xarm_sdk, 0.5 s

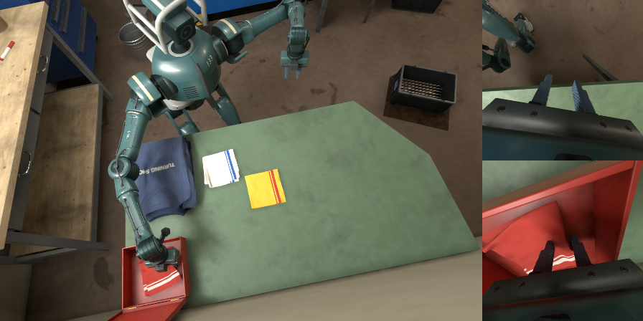R 598 -549 825, 20 -14 -97, 53 85 -1, 33. L 316 347 953, 0 1 -100, 72 70 1, 38. Base. Camera 819 -268 1843, -34 19 -92, 63 77 -8
right.set_servo_cartesian([598.3, -548.9, 825.2, -179.4, 13.9, 147.9])
right.set_gripper_position(252)
left.set_servo_cartesian([316.2, 346.6, 952.8, 179.6, -0.1, 134.3])
left.set_gripper_position(297)
base.move(0.0, 0.0, 0.0)

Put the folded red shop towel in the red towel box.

right.set_servo_cartesian([598.1, -544.0, 838.7, -179.8, 14.5, 148.3])
left.set_servo_cartesian([316.3, 346.5, 952.7, 179.6, -0.1, 134.3])
base.move(0.0, 0.1, 0.0)
